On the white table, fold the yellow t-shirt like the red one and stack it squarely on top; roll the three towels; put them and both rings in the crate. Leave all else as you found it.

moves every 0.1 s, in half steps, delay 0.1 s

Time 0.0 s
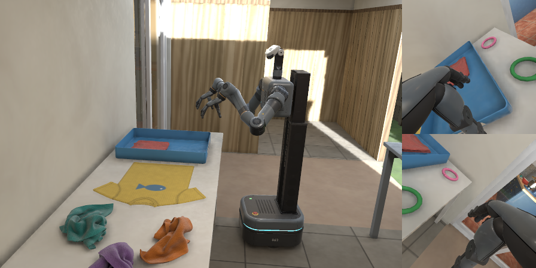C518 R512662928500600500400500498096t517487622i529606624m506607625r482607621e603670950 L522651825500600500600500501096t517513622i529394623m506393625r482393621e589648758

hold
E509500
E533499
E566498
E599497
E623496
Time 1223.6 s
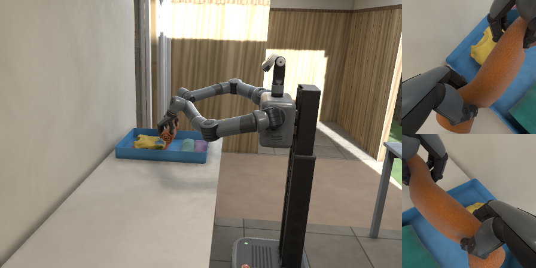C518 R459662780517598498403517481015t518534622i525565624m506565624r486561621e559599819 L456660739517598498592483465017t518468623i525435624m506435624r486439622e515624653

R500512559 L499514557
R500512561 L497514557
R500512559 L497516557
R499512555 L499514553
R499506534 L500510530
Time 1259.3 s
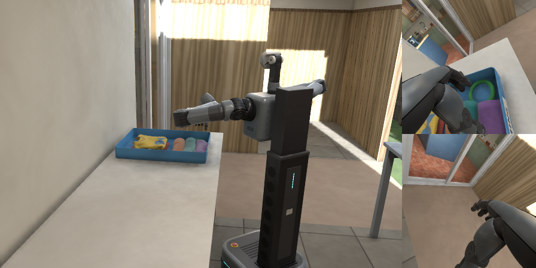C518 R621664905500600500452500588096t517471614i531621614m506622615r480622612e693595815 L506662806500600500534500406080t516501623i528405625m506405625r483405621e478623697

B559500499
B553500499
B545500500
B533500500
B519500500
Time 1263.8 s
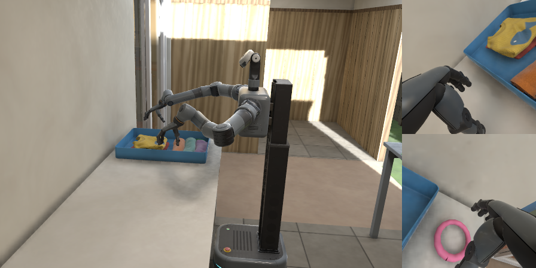C518 R418679873501600500405501532096t517471614i531621614m506622615r480622612e531612861 L460663716500600500596500472080t516501623i528405625m506405625r483405621e529623630

R484540505e476520478
R480540506502504502500e472524474
R480540506
R488526503
hold
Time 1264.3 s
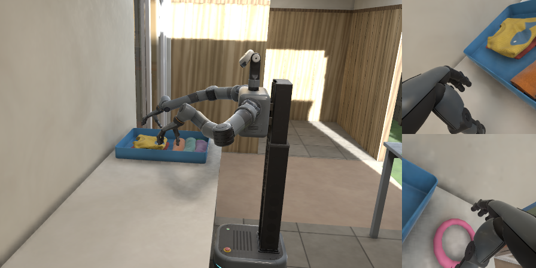C518 R413689875500600500406500535096t517471614i531621614m506622615r480622612e524618854 L460663716500600500596500472080t516501623i528405625m506405625r483405621e529623630

hold
hold
R498510500
R496520500
R496524498
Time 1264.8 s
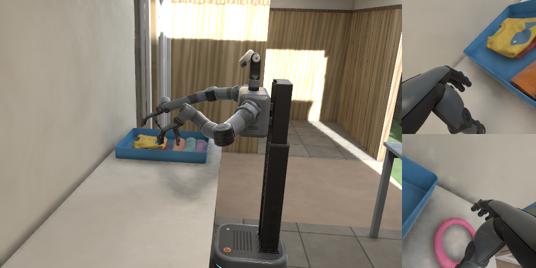C518 R413690875500600500406500535096t517471614i531621614m506622615r480622612e523619853 L460662716500600500596500472080t516501623i528405625m506405625r483405621e529623630

R496522500
R496524498
R496522498i500501499r500499500
R498520500t500503502i500499501m500499501
R500518502t500501501
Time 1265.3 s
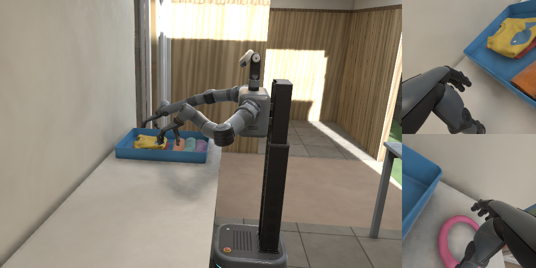C518 R412697874500600500406500535096t517471614i531621613m506622615r481621612e520623849 L460663716500600500596500472080t516501623i528405625m506405625r483405621e529623630

R500518500t500502501
R500516500t500499499
R500510500
hold
hold
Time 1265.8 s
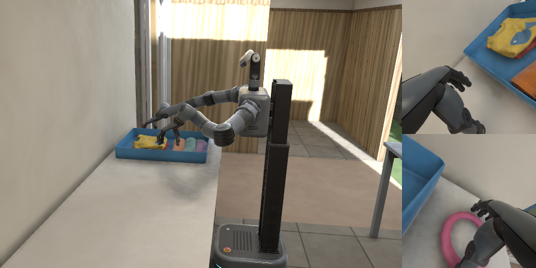C518 R412701875500600500406500535096t517472615i531620615m506622616r481621612e519626847 L460663716500600500596500472080t516501623i528405625m506405625r483405621e529623630

Rt500501501i500498502m500497502r500498502
Rt500504502i499495504m500494504r500496503
Ri499495504r501495503
Rt500503500i500496502r500496503
Rt500504501i500498501
Ri500496502m500498501
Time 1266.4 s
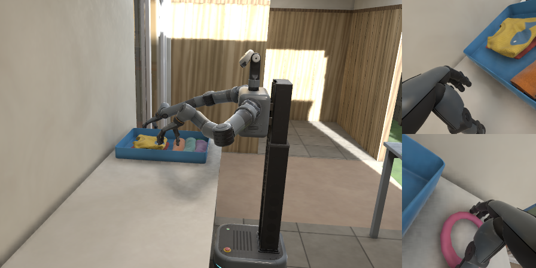C518 R412701875500600500406500535096t517477617i530614619m506616620r481616616e519626847 L460663716500600500596500472080t516501623i528405625m506405625r483405621e529623630

Ri500498502r500497501
Rt500504502i499495503m500495503r501494503
Rt500504503i499493504
Rt500501501i500496502m500500499r500495503
Rt500509502i500493502m500499499r500495502
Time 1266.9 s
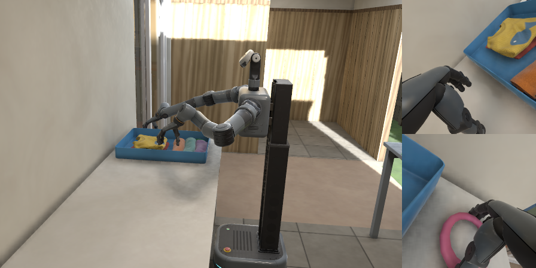C518 R412701875499600500406499535096t517479618i530610622m506612622r482610619e519626847 L460663716500600500596500472080t516501623i528405625m506405625r483405621e529623630

Rt500519505i499490503m500497500
Rt500524506i499486504m500494502
Ri499484505m500493502
Rt501522505i499483505m500491502r500495501
Ri499483505
Ri499483505
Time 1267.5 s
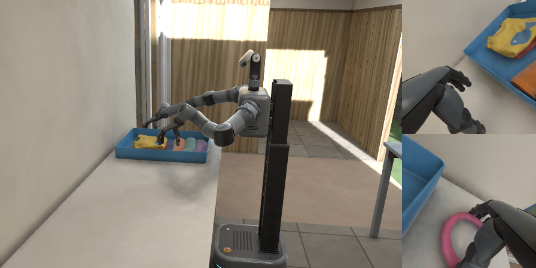C518 R412701875500600500406500535096t516483619i530611621m506613621r482606621e519626847 L460663716500600500596500472080t516501623i528405625m506405625r483405621e529623630

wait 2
R500494500
R500486500
R498480500
R500478500
R500476500
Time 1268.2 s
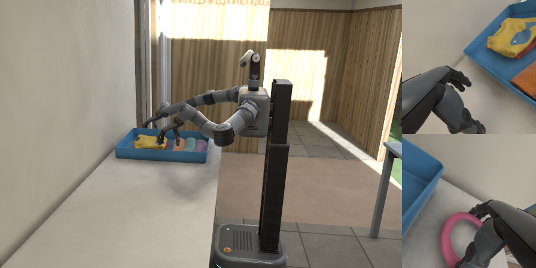C518 R412699874500600500406500535096t517483620i530611621m506613621r482606621e520624848 L460663716500600500596500472080t516501623i528405625m506405625r483405621e529623630

R500480500t500520504i499483505r500495502
R500488500
hold
R500498500
hold
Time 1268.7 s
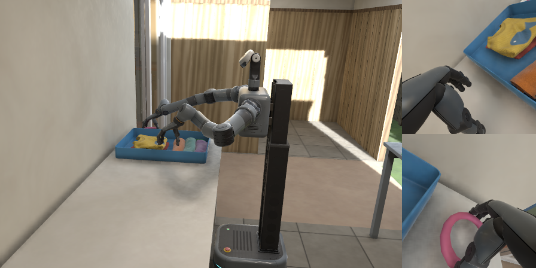C518 R412695875500600500406500535096t517483620i530611621m506613621r482606621e521622850 L460663716500600500596500472080t516501623i528405625m506405625r483405621e529623630

R502496498
R506480497502500498500
R510462497504498498500t500519503i499483505m500490502r500496501
R512452497506496497500e516464525
R512452495506496497500
R512452495506498497500
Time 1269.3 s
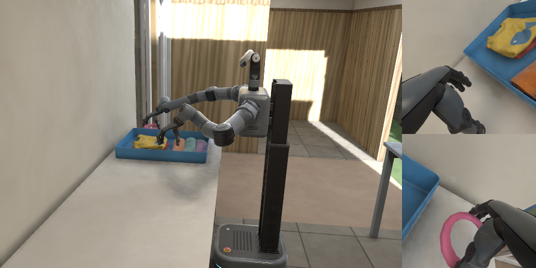C518 R413688874501600503406500534096t517484620i530611621m506613621r482606621e523618854 L460663716500600500596500472080t516501623i528405625m506405625r483405621e529623630

R511454491506496497500
R524462472510494499500t499517503i499482505
R537472448514490499500
R545476438514488497500
R542476436514488497500
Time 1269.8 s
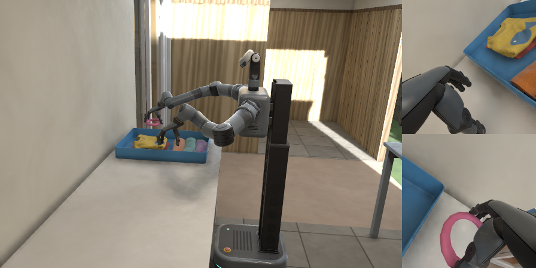C518 R419678868502599512404498529096t518484620i530611621m506613621r482606621e531610861 L460663716500600500596500472080t516501623i528405625m506405625r483405621e529623630

R542478436516488497500
R543482438516488497500
R547488440512490497500t498517503i499482506m500489503r500495501
R549496443510492497500e521482510
R551500445508494495500
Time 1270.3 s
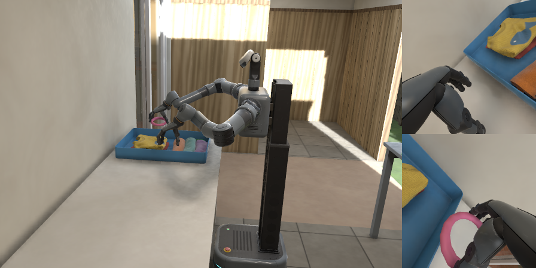C518 R431672852502597526402497518096t518484620i530611621m506613621r482606621e538606866 L460663716500600500596500472080t516501623i528405625m506405625r483405621e529623630

R549502445508494495500
R549500443510494495500
R551502443510494495500t498516503i499482505
R551502445508494495500i499482505
R548504449508494497500i500483505
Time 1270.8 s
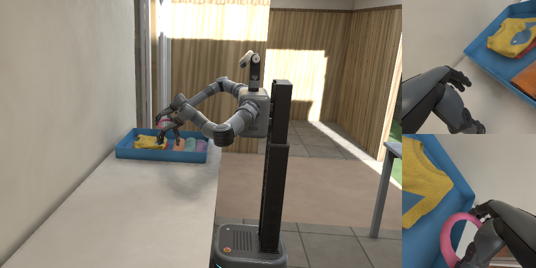C518 R445672837503594534401499512096t517483620i530611622m506613622r482606621e542603867 L460663716500600500596500472080t516501623i528405625m506405625r483405621e529623630

R539510462508496497500i500483505
R528516479506498497500i500483505
R523520488504500498500i500483505r500495501
R521518490504500498500t499516503i500483505
R513510493i500483505
